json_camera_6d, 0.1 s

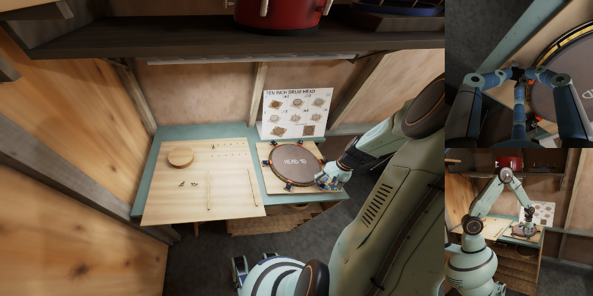R 478 165 699, 0 64 77, -33 -72 61, 25, tips 0 -20 146, 18 9 147, -18 11 147. Base. Head -5 50. Camera 708, 0 -64 -77
{"arm": {"position": [0.478, 0.165, 0.699], "rotation": [-0.945, 0.249, -0.211, -0.326, -0.723, 0.608], "gripper": 0.025, "thumb": [0.000, -0.020, 0.146], "index": [0.018, 0.009, 0.147], "middle": [-0.018, 0.011, 0.147]}, "base": [0.000, 0.000, 0.000], "head": [-0.088, 0.872]}

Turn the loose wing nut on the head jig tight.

{"arm": {"position": [0.473, 0.165, 0.699], "rotation": [-0.986, -0.127, 0.104, 0.164, -0.749, 0.641], "gripper": 0.025, "thumb": [0.000, -0.021, 0.147], "index": [0.018, 0.010, 0.147], "middle": [-0.018, 0.011, 0.147]}, "base": [0.000, 0.000, 0.000], "head": [-0.086, 0.872]}
